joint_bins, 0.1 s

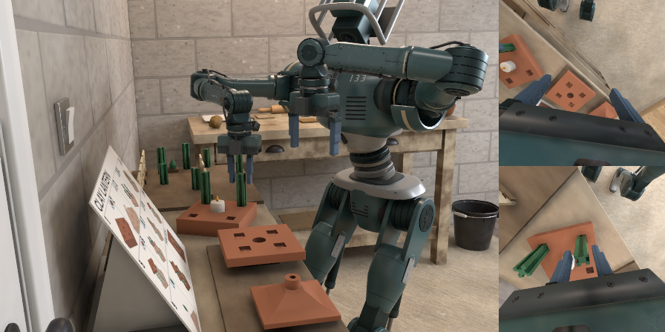R joints 95 34 -96 110 93 -85 42, 411 -100 119, 0 0 -100, -55 83 0, 38. L joints 111 43 -92 110 -71 97 -112, 404 159 246, 0 0 -100, 0 100 0, 110. Torso joints 393. Base. Camera 1225 907 479, -62 -74 -24, -76 65 -3

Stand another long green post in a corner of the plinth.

130 128 130 128 131 126 128 87 128 128 128 128 128 128 128 255 128 128 128 128
